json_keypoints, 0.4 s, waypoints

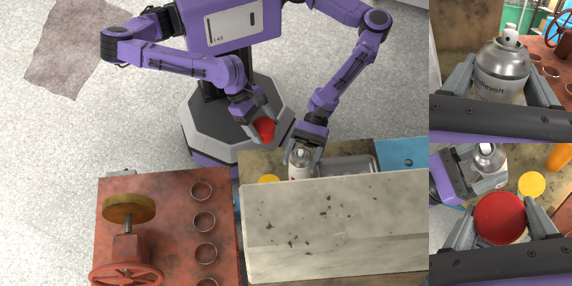R 586 -52 219, 46 32 -83, 57 -82 0, 65. L 678 16 142, 76 -64 -9, -64 -77 0, 67. Camera 1352 -295 1462, -53 7 -85, 28 96 -10
{"right": {"points": [530.5, -90.7, 317.5, 561.9, -17.0, 218.7, 610.1, -86.6, 218.4]}, "left": {"points": [586.6, 93.1, 153.1, 649.9, -17.2, 142.1, 706.2, 49.7, 142.1]}}

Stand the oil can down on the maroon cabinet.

{"right": {"points": [531.7, -100.7, 212.2, 565.6, -31.0, 113.2, 608.3, -92.6, 112.9]}, "left": {"points": [590.8, 94.3, 117.0, 656.6, -12.8, 106.3, 707.0, 46.5, 106.1]}}
